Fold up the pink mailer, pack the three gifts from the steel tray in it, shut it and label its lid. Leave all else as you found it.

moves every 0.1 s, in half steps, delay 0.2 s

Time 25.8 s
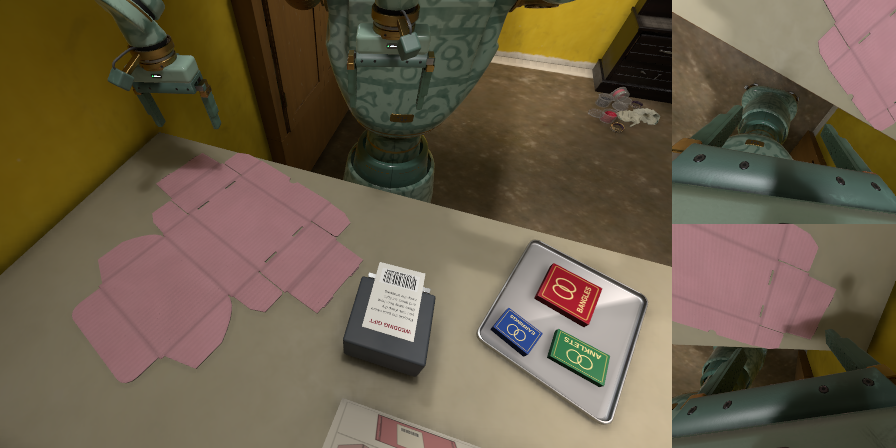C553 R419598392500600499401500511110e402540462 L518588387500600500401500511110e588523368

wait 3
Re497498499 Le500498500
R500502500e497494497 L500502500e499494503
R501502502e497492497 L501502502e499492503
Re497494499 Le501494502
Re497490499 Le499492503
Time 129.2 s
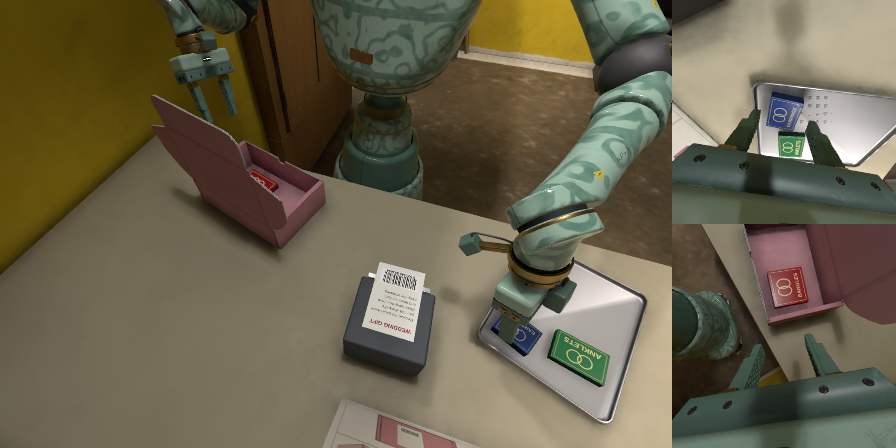C553 R430606407516590459439476424056e431585495 L564630297518597481574500568064e601562362

L500512500
hold
hold
L501498502500500500497
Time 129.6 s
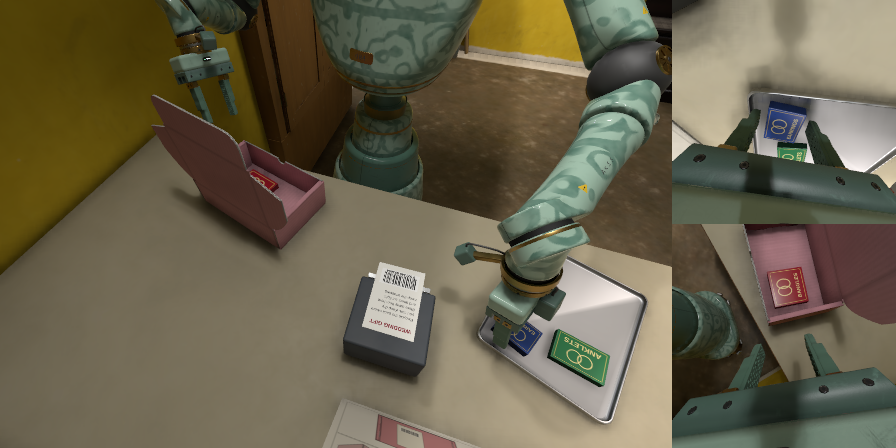C553 R430606407516590459439476424056e431585495 L564633297517597481574500568064e600564362

L501500502500500500496
L500500500500500500497
hold
L500498500500500500497
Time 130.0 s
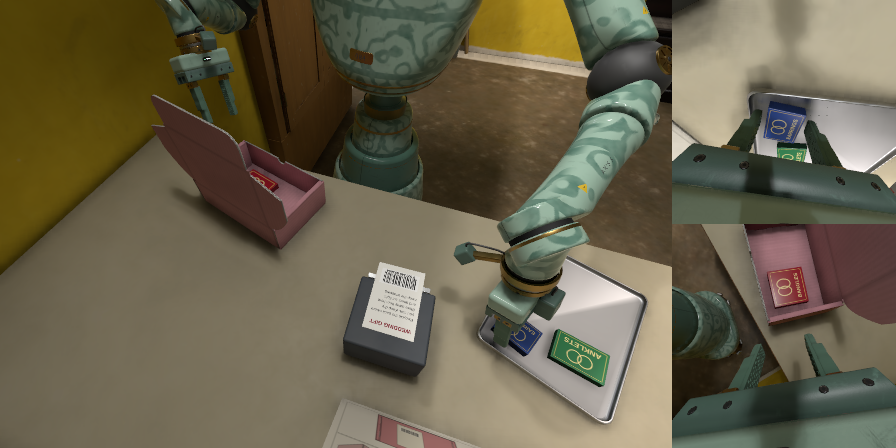C553 R430606407516590459439476424056e431585495 L564633297517597481574500568058e600564362

hold
L501498502500500500497
hold
L500500500500500500497
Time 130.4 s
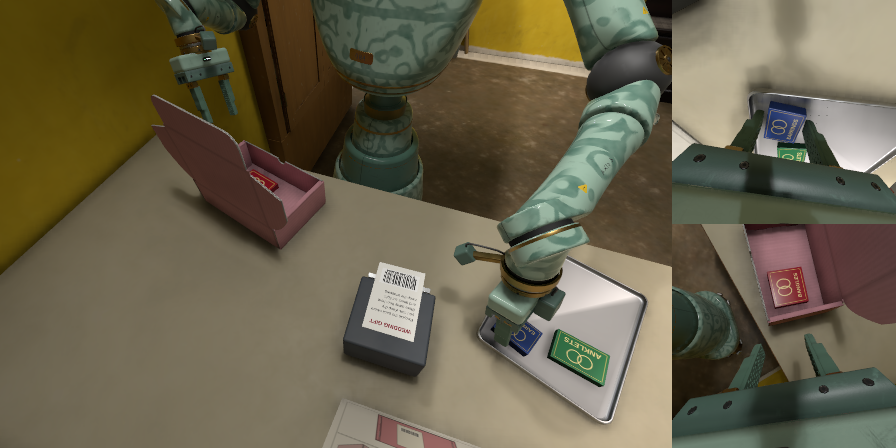C553 R430606407516590459439476424056e431585495 L564633297517597481574500568052e600564362

hold
L500498500500500500497
hold
hold
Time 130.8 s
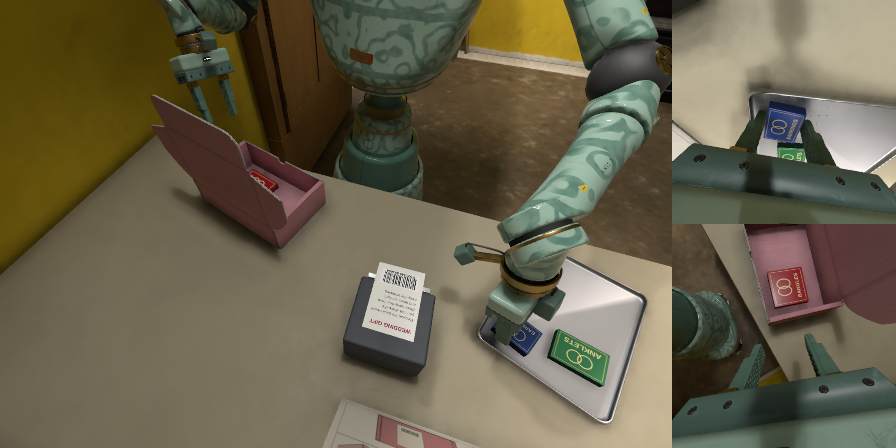C553 R430606407516590459439476424056e431585495 L564633297518597481574500568047e600564362

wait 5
L501476502
L497450503
L487426511500506500500
L469410525500512500500
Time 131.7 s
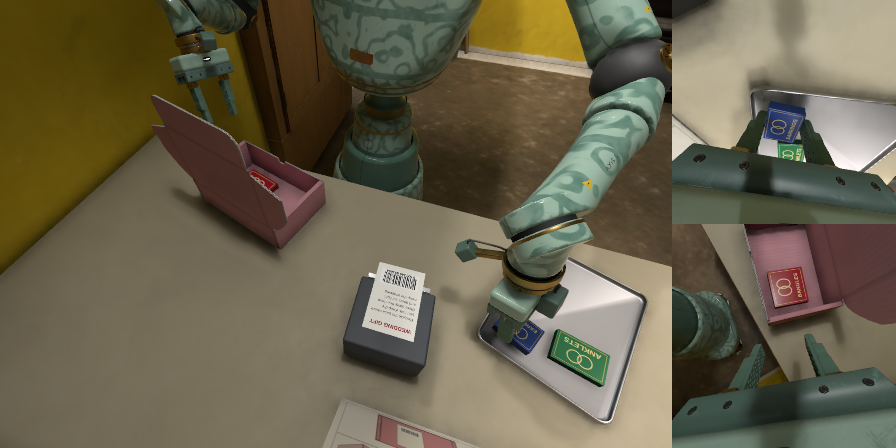C553 R430606407516590459439477424056e431585495 L564628297518597481574500567047e602562362

L443414546500524500500
L420432564502536499500
L406448573502542499500
L398462579502544499500e467514494
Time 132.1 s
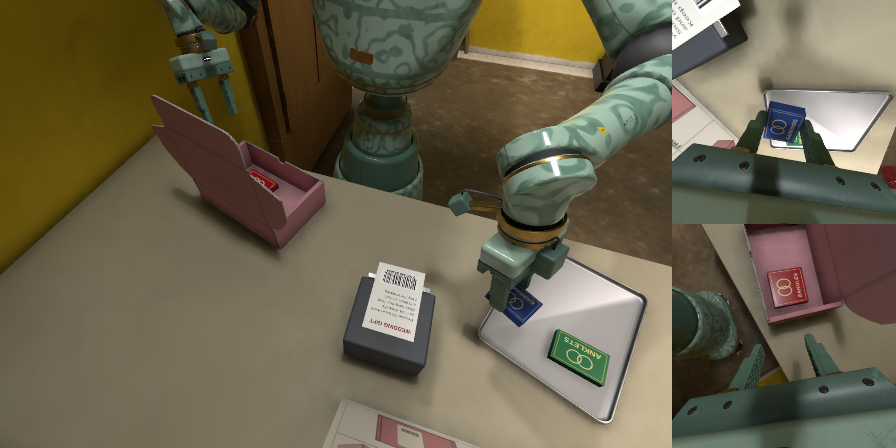C553 R430606407516590459439476424056e431585495 L553610307514596478584500554047e605557360

L394478580502546499500e453524495
L392490581502546499500e443526497
L392500579500544500500e435528498
L392508579500544500500e430532502
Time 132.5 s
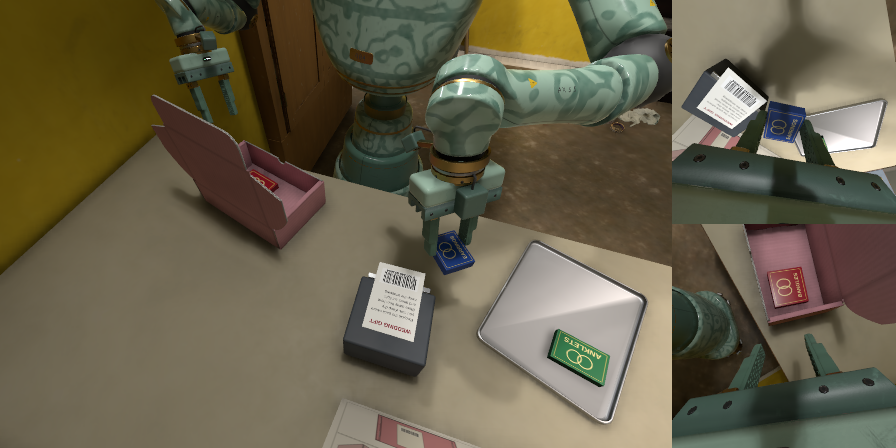C553 R430606407516590459439477424056e431585495 L530604324506596474598500522047e595562359

L392514579503544501500e423532507
L393516579503542501500e422530514
L393518579500542500500e417530520
L393518579500542500500
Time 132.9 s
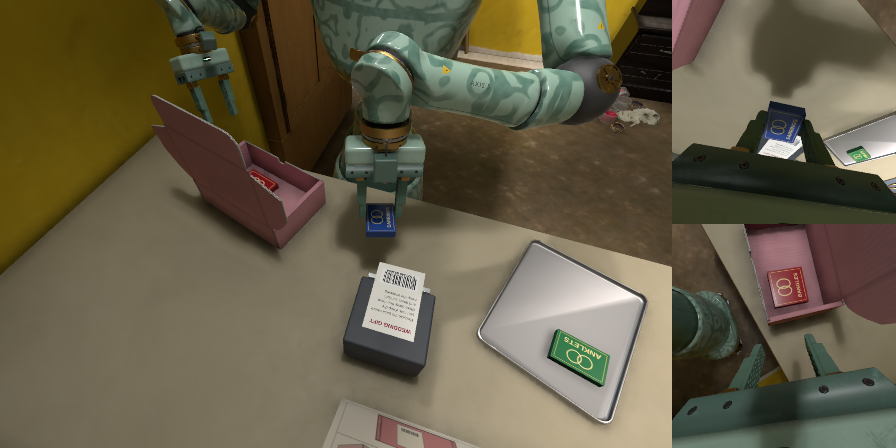C553 R430606407516590459439476424056e431585495 L506607341498597474599500489047e578568361

L393516579501542502500
L393514579501542502500
L403510575501540502500
L414506566501534502500
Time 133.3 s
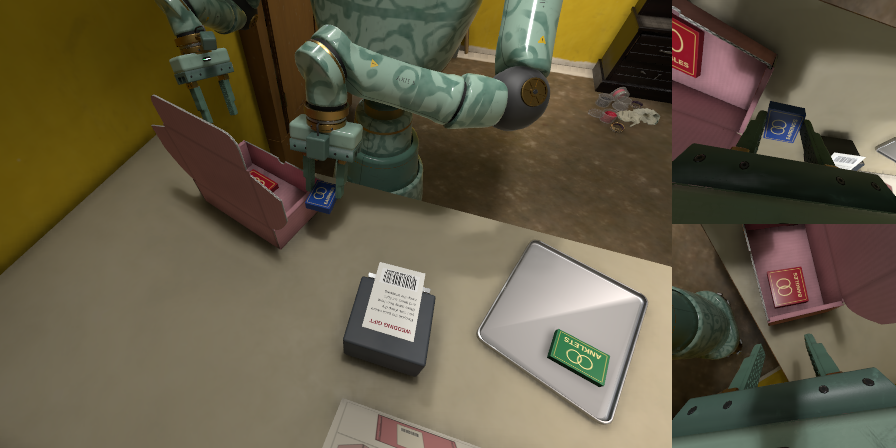C553 R430606407516590459439477424056e431585495 L482611359490597476591499458047e559572366

L433504552501526502500
L456502535501518502500
L477500518
hold
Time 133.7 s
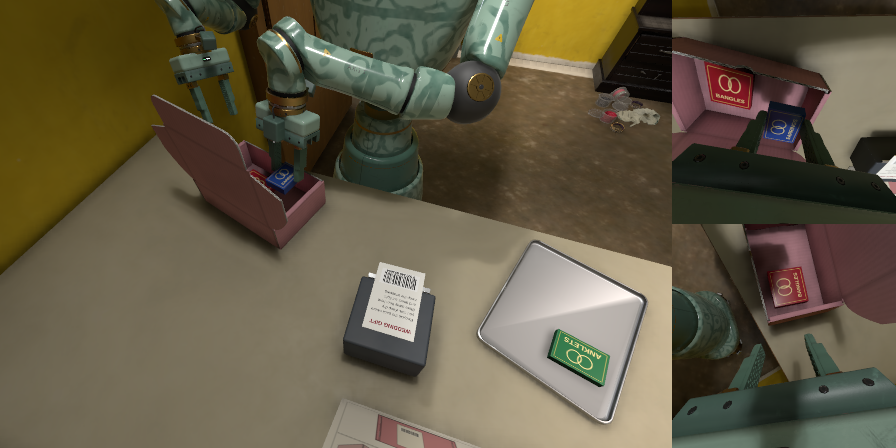C553 R430606407516590459439476424056e431585495 L467612370485597479580500440047e546572370

L500498500500500500500
hold
hold
L496526491
L493556481
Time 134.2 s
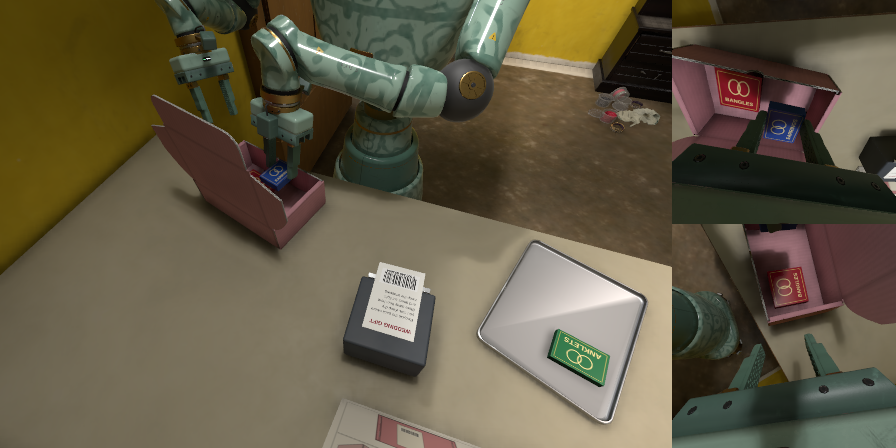C553 R430606407516590459439476424056e431585495 L466611371484597479579500439047e545572370

L489576478500498500500
L490584480
L496570489
L499548496
